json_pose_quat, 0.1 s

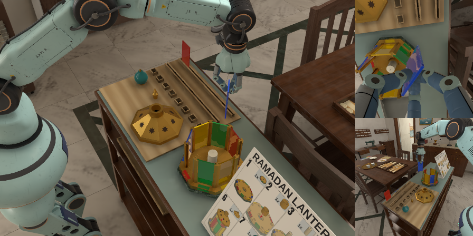R 575 -258 265, 0 1 -100, 80 -60 0, 1, tips 0 -10 146, 6 4 145, -6 4 146. Base. Camera 29 -915 1052, 33 59 -74, 87 -50 -1
{"arm": {"position": [0.575, -0.258, 0.265], "rotation": [0.002, -0.895, -0.446, -0.003], "gripper": 0.001, "thumb": [0.000, -0.010, 0.146], "index": [0.006, 0.004, 0.145], "middle": [-0.006, 0.004, 0.146]}, "base": [0.000, 0.000, 0.000]}

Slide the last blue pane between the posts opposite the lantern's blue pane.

{"arm": {"position": [0.556, -0.318, 0.274], "rotation": [-0.002, -0.921, -0.390, -0.003], "gripper": 0.000, "thumb": [0.000, 0.003, 0.139], "index": [-0.009, -0.005, 0.135], "middle": [0.009, -0.005, 0.135]}}
